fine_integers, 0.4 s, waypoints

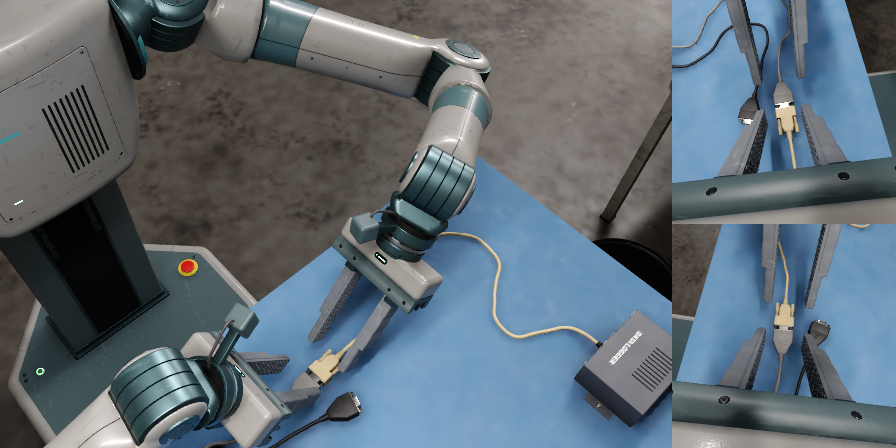R 533 64 60, -1 57 -82, 100 1 0, 48. L 532 132 57, 1 -63 -78, -100 -2 0, 45. Camera 815 -120 889, -42 38 -83, 67 74 0
53334,6351,5960,-18611,-18870,-5851,4779,53248,13151,5734,18464,-18145,6522,4548

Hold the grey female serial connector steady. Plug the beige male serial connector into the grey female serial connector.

53381,1767,13884,-18581,-18901,-5831,8932,53138,18249,13309,18505,-18159,6482,9007
